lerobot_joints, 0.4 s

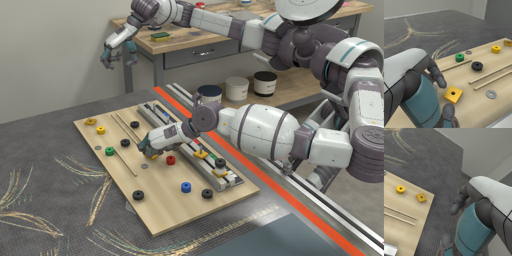R joints 134 68 -76 111 71 -84 50, 751 -365 181, 2 0 -100, 99 -13 2, 26, tips 24 26 133, 25 91 135, 9 55 92. L joints 124 48 -87 107 72 -46 63, 799 35 40, -6 -48 -88, -98 21 -4, 22, tips 24 -28 133, 25 -87 135, 9 -54 93. Torso joints 269. Base. Camera 1296 1041 806, -45 -73 -52, -85 52 1
{"right_j1.pos": 133.7, "right_j2.pos": 68.0, "right_j3.pos": -76.2, "right_j4.pos": 111.3, "right_j5.pos": 70.7, "right_j6.pos": -83.6, "right_j7.pos": 49.8, "right_grip.pos": 22, "right_thumb_x.pos": 23.8, "right_thumb_y.pos": 26.0, "right_thumb_z.pos": 133.4, "right_index_x.pos": 24.7, "right_index_y.pos": 90.7, "right_index_z.pos": 135.4, "right_middle_x.pos": 8.8, "right_middle_y.pos": 54.5, "right_middle_z.pos": 92.4, "left_j1.pos": 124.0, "left_j2.pos": 48.0, "left_j3.pos": -87.3, "left_j4.pos": 107.3, "left_j5.pos": 72.0, "left_j6.pos": -46.0, "left_j7.pos": 63.1, "left_grip.pos": 18, "left_thumb_x.pos": 24.1, "left_thumb_y.pos": -28.4, "left_thumb_z.pos": 132.7, "left_index_x.pos": 25.4, "left_index_y.pos": -86.8, "left_index_z.pos": 134.6, "left_middle_x.pos": 8.5, "left_middle_y.pos": -54.3, "left_middle_z.pos": 92.5, "t1.pos": 268.7, "forward.pos": 0.0, "left.pos": 0.0, "turn_left.pos": 0.0}

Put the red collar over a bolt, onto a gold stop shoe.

{"right_j1.pos": 133.8, "right_j2.pos": 58.5, "right_j3.pos": -80.7, "right_j4.pos": 104.7, "right_j5.pos": 60.8, "right_j6.pos": -89.1, "right_j7.pos": 66.3, "right_grip.pos": 22, "right_thumb_x.pos": 23.9, "right_thumb_y.pos": 25.9, "right_thumb_z.pos": 134.1, "right_index_x.pos": 24.7, "right_index_y.pos": 90.7, "right_index_z.pos": 135.3, "right_middle_x.pos": 8.8, "right_middle_y.pos": 54.6, "right_middle_z.pos": 92.5, "left_j1.pos": 124.3, "left_j2.pos": 45.1, "left_j3.pos": -84.7, "left_j4.pos": 97.7, "left_j5.pos": 98.5, "left_j6.pos": -52.3, "left_j7.pos": 12.5, "left_grip.pos": 19, "left_thumb_x.pos": 24.0, "left_thumb_y.pos": -28.3, "left_thumb_z.pos": 133.3, "left_index_x.pos": 25.4, "left_index_y.pos": -87.8, "left_index_z.pos": 135.6, "left_middle_x.pos": 8.9, "left_middle_y.pos": -54.3, "left_middle_z.pos": 92.8, "t1.pos": 267.9, "forward.pos": -0.1, "left.pos": 0.0, "turn_left.pos": 0.0}
